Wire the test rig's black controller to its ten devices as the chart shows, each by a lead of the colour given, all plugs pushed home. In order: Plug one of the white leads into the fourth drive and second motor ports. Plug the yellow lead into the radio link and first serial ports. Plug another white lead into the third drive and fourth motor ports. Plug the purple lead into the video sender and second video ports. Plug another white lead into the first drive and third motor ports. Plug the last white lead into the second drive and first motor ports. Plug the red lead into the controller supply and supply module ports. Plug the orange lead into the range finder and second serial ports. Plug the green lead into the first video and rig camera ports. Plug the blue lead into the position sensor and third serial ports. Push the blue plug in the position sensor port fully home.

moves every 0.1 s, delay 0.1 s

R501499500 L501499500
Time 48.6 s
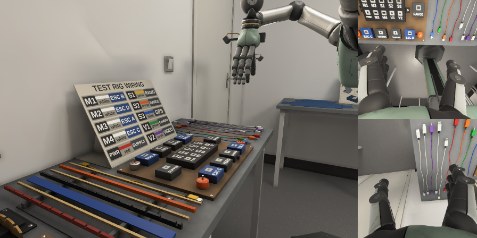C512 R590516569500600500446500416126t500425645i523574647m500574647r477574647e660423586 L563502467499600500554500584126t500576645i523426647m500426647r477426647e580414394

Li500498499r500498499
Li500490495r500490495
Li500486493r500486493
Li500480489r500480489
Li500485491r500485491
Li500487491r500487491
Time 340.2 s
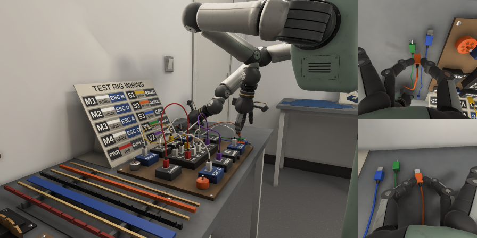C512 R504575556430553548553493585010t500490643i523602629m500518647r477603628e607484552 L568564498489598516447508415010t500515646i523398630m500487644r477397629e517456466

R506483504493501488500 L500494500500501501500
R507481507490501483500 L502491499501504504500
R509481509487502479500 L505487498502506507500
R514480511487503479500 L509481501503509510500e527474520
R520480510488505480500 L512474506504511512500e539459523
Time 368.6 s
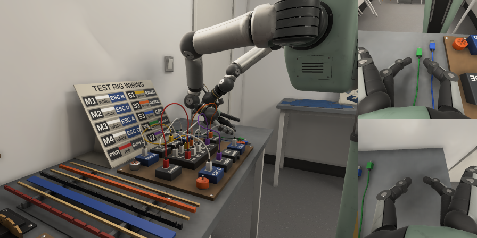C512 R527559576438567542551493586024t500479645i523599632m500520647r477603629e629463568 L563569507576553462452507413024t500522645i523400631m500480647r477400631e515479471

L515509491500501499500
L508511495
L503509497500500500500
L501505499
hold
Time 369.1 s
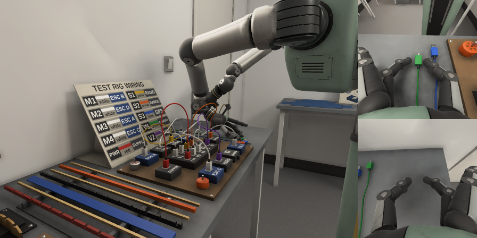C512 R527559576438567542551493586024t500479645i523599632m500520647r477603629e629463568 L569575503575553461450507414024t500522645i523400631m500480647r477400631e514484469

L501500499r500498498
Lr500497497
hold
Lt500499500
Lr500496496
hold
Lt500499499r500496495
Lt500490500m500509500r500496496
Lt500479495m500516494
Lm500516494
Lm500516493r498498497
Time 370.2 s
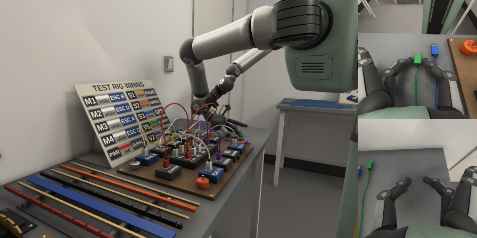C512 R527559576438567542551493586024t500479645i523599632m500520647r477603629e629463568 L569575503575553461450507414012t500515645i523400631m500486646r477399631e515484469

Lm500517493r498498498
Lt500489496m501518493r498498498
Lm501518493r497497497
Lm502518493r497496496
hold
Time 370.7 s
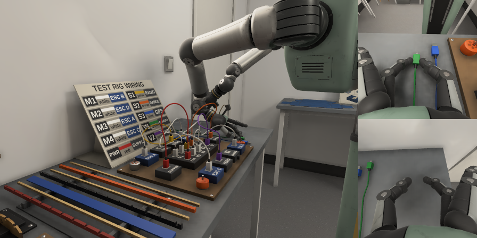C512 R527559576438567542551493586024t500479645i523599632m500520647r477603629e629463568 L569575503575553461450508414011t500512645i523400631m500484646r477400631e514484469

hold
L500495498500500501500
L498490496501500502500
L495485493503500505500i500499499r500499499
R500499498 L492482489505499509500e479478480
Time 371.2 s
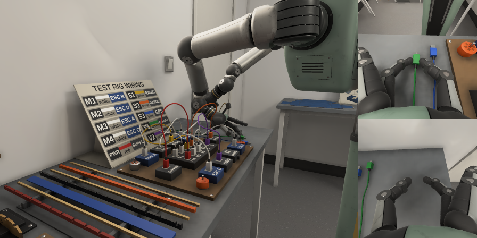C512 R527559576438567542551493586024t500479645i523599632m500520647r477603629e629463568 L568572502573556462450507414011t500512645i523400631m500484646r477400631e511481466

R498499496 L488479484508499515500
R495500492501500501500 L486478481511499519500
R489502484502500502500 L486479480512498521500
R483503476502500503500 L487481481513498522500
R476505467502500504500 L488485484513498523500
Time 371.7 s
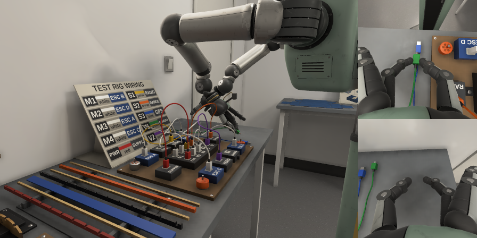C512 R523559572437565543551493586024t500479645i523599632m500520647r477603629e626464567 L561563494553581476450507414011t500512645i523401632m500484646r477401633e499468450

R471506461503500505500 L489490487513498523500
R469508458503499505500 L492495491512499523500e500479495
R470507459503499505500 L494499495512499523500e505482507
R474508463503500505500 L496504500512499522500e510489518
R478509470503500505500 L498508504512498521500e513495527
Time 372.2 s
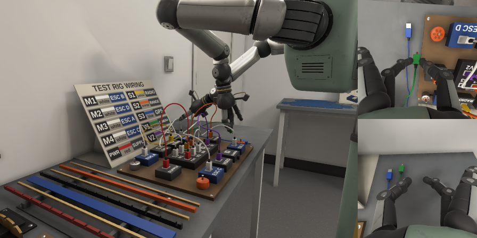C512 R507563551431557545550492586024t500479645i523599632m500520647r477603629e609473557 L554560490514599500450507414011t500512645i523401632m500484646r477401633e497456443

R485512479 L500511506510498518500e516500532
R492510488501500502500 L502510507508499514500
R497505494 L502506504505500508500
hold
L501499499500500501500
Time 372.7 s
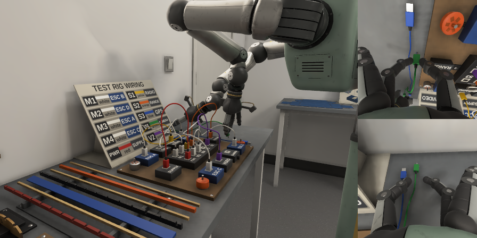C512 R500568543429553547551492586024t500479645i523599632m500520647r477603629e601480548 L553564493489598515450507414011t500512645i523401632m500484646r477401633e504456457

hold
hold
hold
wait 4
R501499501
R502499501 L502500501
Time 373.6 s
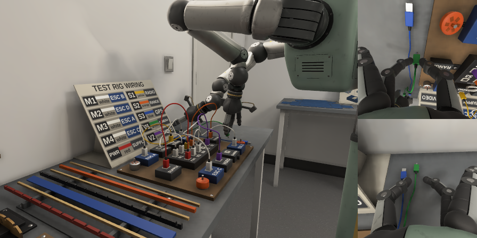C512 R500568543429553547551492586024t500479645i523599632m500520647r477603629e601480549 L553564493489598514450507414011t500512645i523401632m500484646r477401633e505456457

hold
L501499500
hold
hold
R491502505500503500500
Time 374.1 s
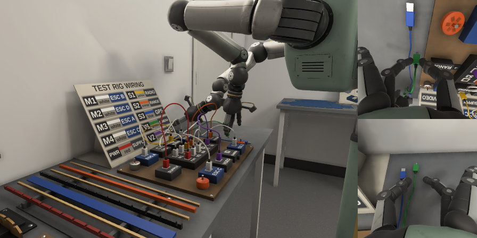C512 R500568543429553547551492586024t500479645i523599632m500520647r477603629e601480549 L553564493489598514450507414011t500512645i523401632m500484646r477401633e505456458

R481506510500506500500
R477508511500507500500
R479507510500507501500
R487507507
R496506504
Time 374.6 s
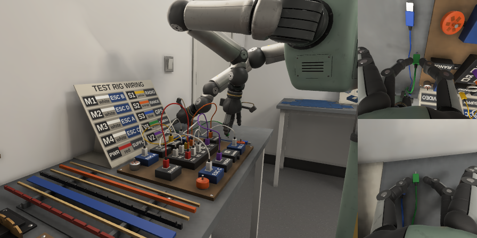C512 R490572549434553554559493580024t500479645i523599632m500520647r477603629e596486541 L553564493489598514450507414011t500512645i523401632m500484646r477401633e505456458

R501504503
R504501504500500500500
R505499505
R505499504
R502499501
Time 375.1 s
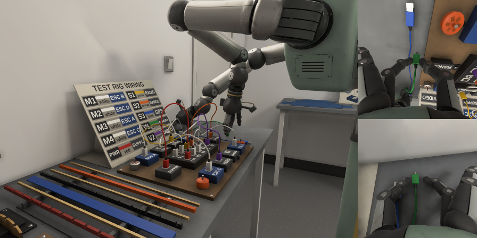C512 R491574551434553554560493580024t500479645i523599632m500520647r477603629e596488541 L553564493489598514450507414011t500512645i523401632m500484646r477401632e505456458

R500500499
R500503498
R501505498
hold
hold
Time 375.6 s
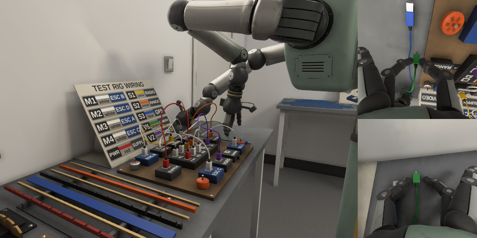C512 R491575551434553554560493580024t500479645i523599632m500520647r477603629e595488540 L554564493489598514450507414011t500512645i523401632m500484646r477401632e505456458

Rt500499500
Rr500501499
hold
Rt500498500
hold
Rr500499500
Rt500500501i500502498m500491500
Rm500484494
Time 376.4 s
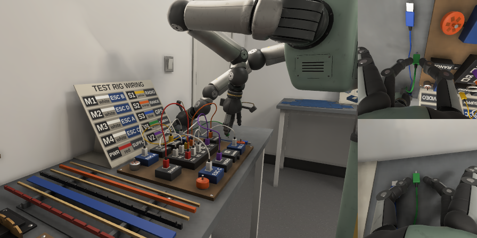C512 R491575551434553554560493580024t500479645i523599632m500520647r477603629e595489540 L554564493489598514450507414011t500512645i523401632m500484646r477401632e505456458

Rt500520496m500484494
Rt500525490m500484493
Rm500485492
hold
Rt500516492m500479490
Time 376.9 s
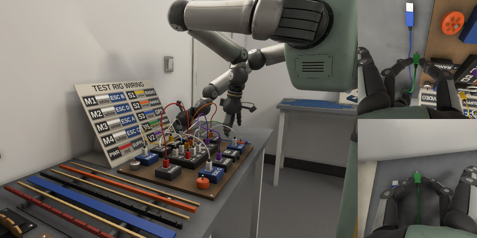C512 R491575551434553554559493580010t500487644i523598634m500515646r477602628e595489540 L553564493489598514450507414011t500512645i523401632m500484646r477401632e505456458

Rr500501500
Rt500514493r500502499
Rr500500501
hold
hold
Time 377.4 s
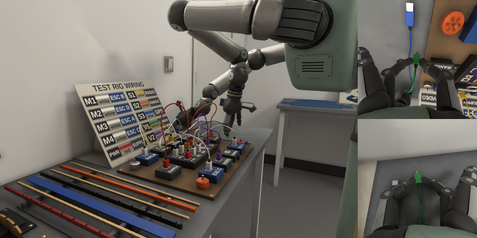C512 R491575551434553554560492580010t500488643i523598634m500515646r477604627e595489540 L553564493489598514450507414011t500512645i523401632m500484646r477401632e505456458

R502495501499501499500 L501498500
R503490501497501497500 L500496501
R505486503494501493500 L500495501
R507483505491501488500 L500494502
R509481508488501483500 L499492503501501501500
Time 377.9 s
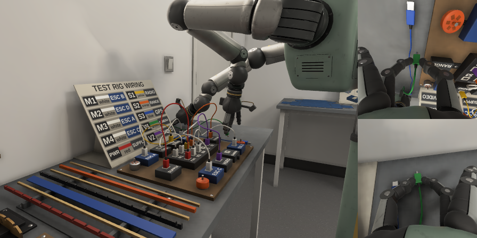C512 R492572552439561551560493580010t500488643i523598634m500515646r477602630e597485543 L553563494489598514450507414011t500512645i523401632m500484646r477401632e505455457

R510481510486501480500 L499491504
R516481510486503480500 L499491504501501502500
R522481508487504483500 L499490505501502503500
R531479506490504487500 L500489507501502503500
R539479506493505490500 L500489507501502502500
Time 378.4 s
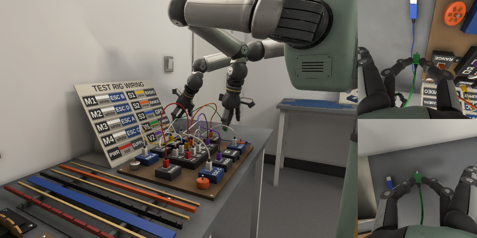C512 R500563556463586536561493579010t500488643i523598634m500515646r477602630e595478543 L552559496486598516448507415011t500512645i523401632m500484646r477401632e505452457

R546478506495506493500 L500489507501502502500
R549477505496507495500 L499488507501502503500
R550476505495510495500e522474521 L499486509502502504500
R548474506494513493500e518461513 L498483511502503504500
R545472508492517492500e514458507 L496476515503505505500e510480501
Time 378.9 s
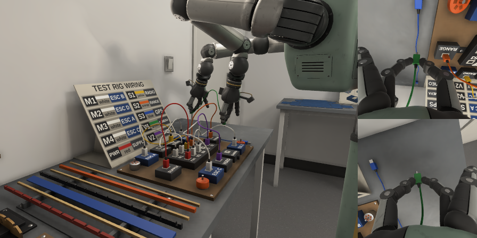C512 R523552558478593530570494572010t500488643i523598634m500515646r477602630e607468555 L551553500482597519444506417011t500512645i523401632m500484646r477401632e508447458

R541472508489520491500e512461503 L495469519504506507500e515468501
R535472509486523491500e508464498 L494462524505506509500e520460500
R528474510485525492500e504469494 L494458527506507509500e519464497
R520475511483527493500e498475491 L494457529506508509500
R514476510482528493500e496481490 L493459527506508509500
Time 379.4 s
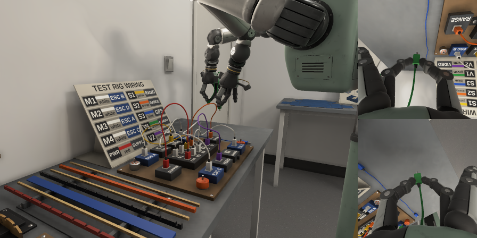C512 R544537562500599513591495542010t500488643i523598634m500515646r477602630e614447557 L548535512472592529435505424011t500512645i523401632m500484646r477401632e516430458

R508478510481528495500e495486490 L493465523506506508500
R504480510481528498500e497492494 L495473517505505506500e509484494
R502480510481528500500e502499501 L498484509e507488495
R500481509481528502500e508503507
R498483509482527503500
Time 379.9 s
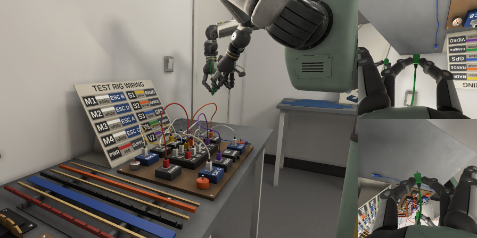C512 R547525568500596472599496486010t500488643i523598634m500515646r477602630e616440556 L545518523465585540427502432011t500512645i523401632m500484646r477400632e522419455

R497485508483526503500
R497487506485522503500e517511515 L501499499
R499490504489517503500 L501499499
R500492501494510502500
hold
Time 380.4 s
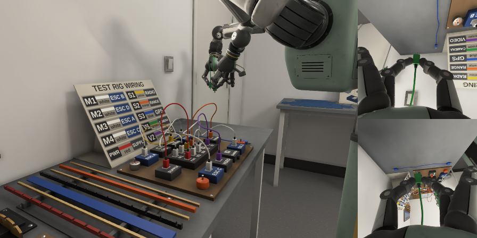C512 R545518571480586452587493451010t500488643i523598634m500515646r477602630e624444562 L545518524466585540427502432011t500512645i523401632m500484646r477400632e522419455

hold
hold
hold
hold
hold
